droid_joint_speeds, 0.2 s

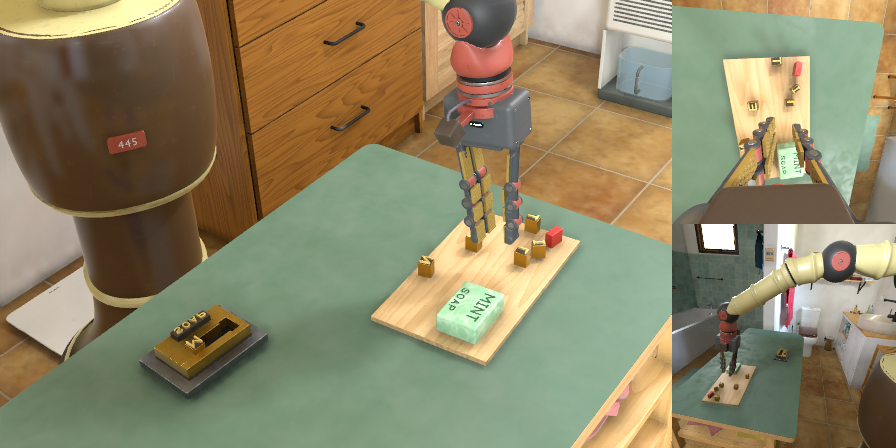R joints -29 43 40 39 0 50 -94, 720 384 887, 11 5 -99, 83 55 12, 26. Torso joints 280. Camera 1577 -100 1592, -78 25 -58, 35 93 -7

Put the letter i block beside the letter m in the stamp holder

[-0.11, 0.75, -0.58, -0.50, 0.03, 0.75, 0.04, 0.80, 0.000]
